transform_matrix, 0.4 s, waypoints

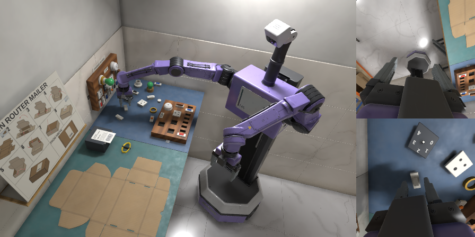R 484 -685 47, 0 0 -100, -89 46 0, 44. L 554 141 273, 0 0 -100, 0 -100 0, 94. Base. Camera 1171 415 1162, -54 -48 -69, -72 69 7
right matrix: -0.460 -0.888 -0.001 0.484 -0.888 0.460 -0.002 -0.685 0.003 0.000 -1.000 0.047; gripper: 0.044
left matrix: 1.000 0.000 0.000 0.554 0.000 -1.000 0.000 0.141 0.000 0.000 -1.000 0.273; gripper: 0.094
base: 0.000 0.000 0.000

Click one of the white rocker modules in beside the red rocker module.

right matrix: -0.452 -0.892 -0.001 0.485 -0.892 0.452 -0.003 -0.683 0.003 0.000 -1.000 0.027
left matrix: 1.000 0.001 -0.001 0.554 0.001 -1.000 0.000 0.141 -0.001 0.000 -1.000 0.273
